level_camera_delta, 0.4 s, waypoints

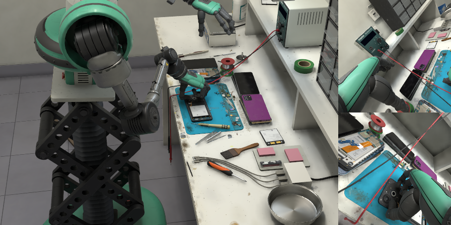R 79 1118 1654, 1 100 0, 98 -1 21, 21, tips 17 22 107, 16 73 108, 6 44 74, -10 40 66, -21 39 60. L 156 914 1783, 27 95 -15, -84 31 46, 96, tips 15 12 123, 21 -106 124, 4 -106 125, -13 -107 122, -28 -104 102. Base. Camera 1888, -1 58 81, 100 1 0

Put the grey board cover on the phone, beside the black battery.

R501500501500502500499t500500500i499500500m500500499r500500499l500500499 L500499500500500500500i500500500m500500500 B500500500
